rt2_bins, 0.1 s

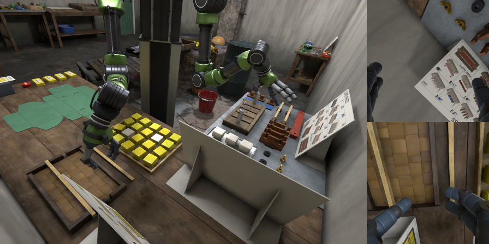R 623 -167 123, 1 0 -100, -75 66 -1, 48, tips 0 -33 145, 12 32 147, -12 32 147. L 416 548 287, 61 56 -56, -77 25 -59, 126, tips 0 75 145, 12 -74 147, -12 -74 147. Base. Camera 1065 25 622, -80 12 -58, 7 99 11

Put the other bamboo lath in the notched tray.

0 128 128 128 128 128 128 158 128 128 128 128 128 128 128 128 128 128 128 128 128 128 128 0 128 128 128 128 128 128 128 128 128 129 130 128
